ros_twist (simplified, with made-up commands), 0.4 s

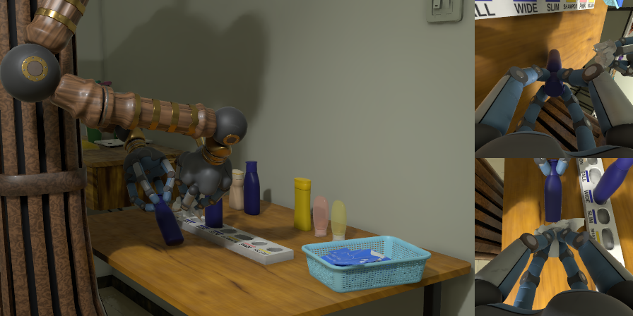R 229 -131 143, -5 70 -71, 74 -45 -50, 0, tips 0 -9 181, 13 3 182, 1 11 180, -12 -2 181. L 216 68 103, 5 -78 -62, 74 -39 55, 24, tips 0 21 178, 20 -2 179, -1 -23 178, -23 0 179. Camera -340 -1623 495, 42 90 -15, 91 -42 -1

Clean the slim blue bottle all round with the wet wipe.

right_twist: {linear: {x: -0.007, y: 0.052, z: -0.063}, angular: {x: 0.04, y: 0.00, z: 0.00}}
right_gripper: {position: 0.000}
right_thumb: {thumb_x: 0.000, thumb_y: 0.000, thumb_z: 0.000}
right_index: {index_x: 0.000, index_y: 0.000, index_z: 0.000}
right_middle: {middle_x: 0.000, middle_y: 0.000, middle_z: 0.000}
right_ring: {ring_x: 0.000, ring_y: 0.000, ring_z: 0.000}
left_twist: {linear: {x: 0.015, y: 0.005, z: 0.003}, angular: {x: 0.11, y: -1.28, z: -1.02}}
left_gripper: {position: 0.009}
left_thumb: {thumb_x: 0.000, thumb_y: 0.000, thumb_z: 0.000}
left_index: {index_x: 0.000, index_y: 0.000, index_z: 0.000}
left_middle: {middle_x: 0.000, middle_y: 0.000, middle_z: 0.000}
left_ring: {ring_x: 0.000, ring_y: 0.000, ring_z: 0.000}
